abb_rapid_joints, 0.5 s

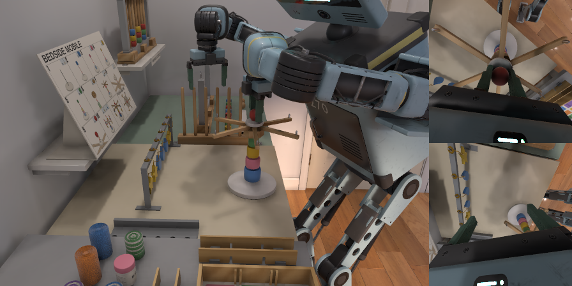R joints 148 64 -101 121 -70 97 -31, 404 -298 322, 0 0 -100, -100 3 0, 110. L joints 129 -2 -87 105 -77 89 106, 319 -93 264, -1 0 -100, 4 100 0, 33. Torso joints 405. Base. Camera 806 802 653, -33 -84 -43, -93 36 -1
T_ROB_R: MoveAbsJ [147.7,63.8,-101.2,121.1,-70.0,97.2,-31.0], vmax, fine, tool0;
T_ROB_R: g_MoveTo 110.0;
T_ROB_L: MoveAbsJ [129.2,-2.3,-86.8,105.4,-77.0,89.0,105.7], vmax, fine, tool0;
T_ROB_L: g_MoveTo 33.3;
Set_torso [405.1];
Set_base [0.0,0.0,0.0];

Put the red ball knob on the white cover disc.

T_ROB_L: MoveAbsJ [124.9,-2.2,-83.5,105.8,-80.4,93.3,45.4], vmax, fine, tool0;
T_ROB_L: g_MoveTo 0.2;
Set_base [0.0,0.2,0.0];
